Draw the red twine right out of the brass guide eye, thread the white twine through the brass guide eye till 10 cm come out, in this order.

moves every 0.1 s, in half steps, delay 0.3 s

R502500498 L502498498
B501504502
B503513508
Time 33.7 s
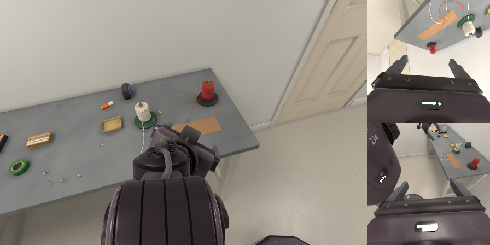C550 R633569305412547495491493599110e739574258 L498588316516566574414473543110e499571197

B505525516
R490498500 B507536524
B509546531
B511554535
B511558537
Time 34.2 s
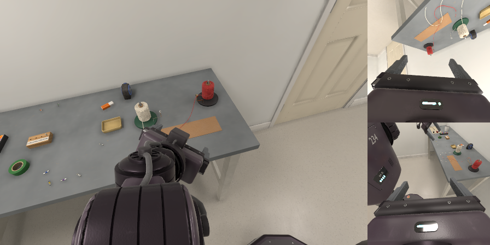C550 R621569308412546491486494599110e728574266 L486588313512566574412473539110e491571194

B511558537
B510556537
B509551534
B508544529
B507534522
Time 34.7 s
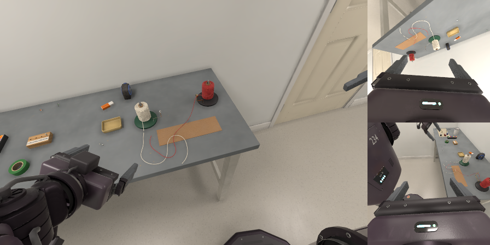C550 R577569315414547479472494596110e691574288 L443588301503566575407473527110e466571184

B505523515
B502510507
hold
hold
L502498498
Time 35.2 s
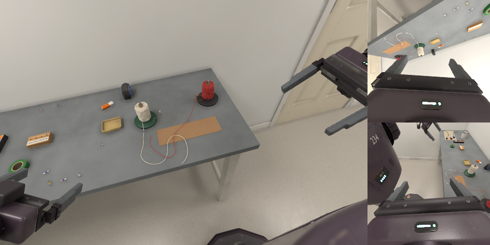C550 R554568316416547472465494594110e670574297 L421589292497566575406473520110e454571177

hold
hold
hold
hold
hold
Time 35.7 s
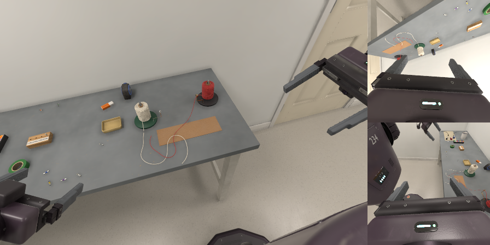C550 R555569316416547472466494594110e670574298 L422588292497566575406473520110e454571178

R493514517491512493460 L520508509494490479460
R478530540479526485460 L536520518488482455460
R469540558470536479460 L541526526485478446460
R465546567466542477500 L541526526483476446500
R465548569466546479460 L542524523481476446500e461496535
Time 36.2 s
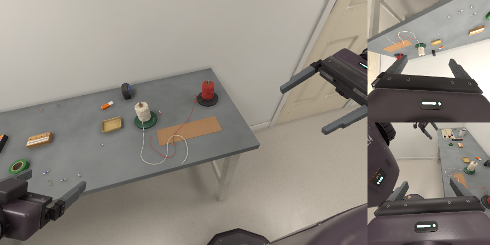C550 R553572320416549476474502597110e667576302 L426590294503569572402490514110e450569180

R467548568466548481460e466502538 L544522521479474447460e460498537
R467548568467550483460e468500536 L546524521477472449460e462494539
R467548568467552487464e461512535 L546524523476472451460
R467548570468554489500e459516533 L546524523472470454460
R468548572468554493500 L545524525470470456500
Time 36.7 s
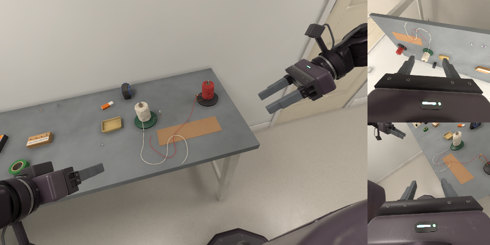C550 R543585339420560493519535592050e656578315 L437598301523575562409539487070e439567189

R465546571471556497500 L545524525470468456500
R465546571471556499500 L545524525469466459500
R467546570472556501500 L547524525465466463500
R467548570472558503500 L547526525464464466500
R467546570473558507500 L547526526462462468500
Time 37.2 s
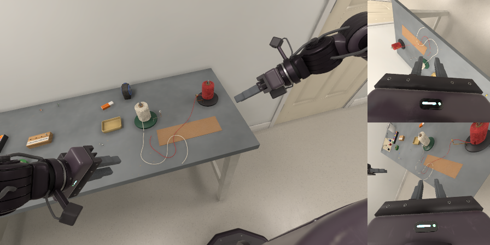C550 R532599359426566513560556557029e645583322 L449605309539577550442563449030e431565201

R469546570475556510500 L547526526463460472500
R468546572476558514500 L547528526461460476500
R467544570476558516500 L547528526460458480500
R469544568479556520500 L545528527459456485500
R471542566481554521500 L545528527460454489500
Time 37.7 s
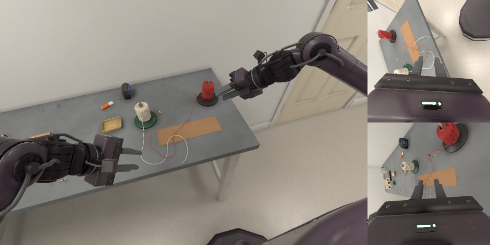C550 R522612378434568533573569504029e632590327 L461613317547580537484549414030e423562216

R477534557485544519500 L545528529460452493500
R485524541490532514500 L543528529463452496500
R495512521495518509500 L543528527464450502500e502488595
L543528527465450506500e505488603
L541528528467448510500e514488605
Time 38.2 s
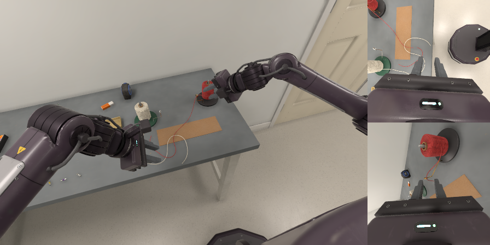C550 R514622394441565548554576464029e621597327 L473621325542588525528513405030e419559237

L541530528469446511500e522490606
L539528528472446515500e533488608
L539528526475446518500e545476610
L539526526477446520500e559460610
R502496498500500500500 L539524526479446522500e571450606
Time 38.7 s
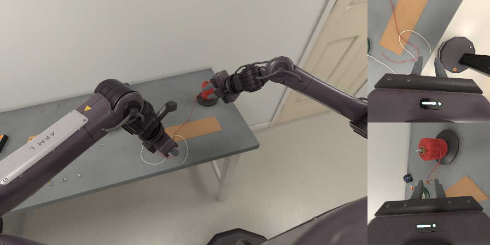C550 R514623395442564550552577462029e621597326 L484630333524596512571491430030e424556265

L532522523483450521500e577454593
L528518520489458518500e571464573
L516510509494476511500e546480543
hold
hold
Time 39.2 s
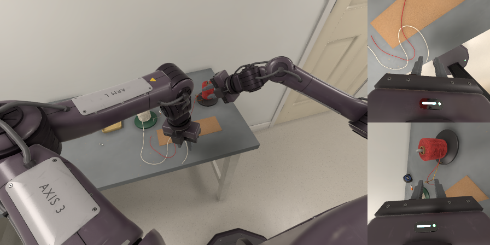C550 R514623395442564549552576462029e620597327 L493637340502600501596498471030e441545291

hold
hold
hold
hold
R502496498 L502498498
